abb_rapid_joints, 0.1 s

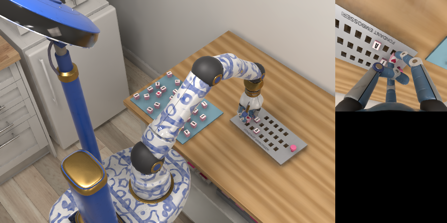R joints 5 41 6 93 -8 47 -80, 565 -13 66, -1 -3 -100, 8 100 -3, 29, tips 0 29 102, 17 10 151, -17 9 151. Torso joints 581. Base. Camera -415 -717 1513, 40 50 -76, 75 -66 -5
MoveAbsJ [5.1,40.9,6.2,92.6,-7.6,47.5,-80.3], vmax, fine, tool0;
g_MoveTo 29.0;
Set_thumb [0.0,28.7,102.2];
Set_index [16.8,9.9,151.3];
Set_middle [-17.2,9.0,151.2];
Set_torso [581.1];
Set_base [0.0,0.0,0.0];

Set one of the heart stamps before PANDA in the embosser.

MoveAbsJ [5.2,41.0,6.2,92.5,-7.9,47.3,-80.7], vmax, fine, tool0;
g_MoveTo 14.2;
Set_thumb [0.0,28.2,101.5];
Set_index [9.5,8.9,149.2];
Set_middle [-9.4,8.1,149.0];
Set_base [0.1,0.0,0.0];
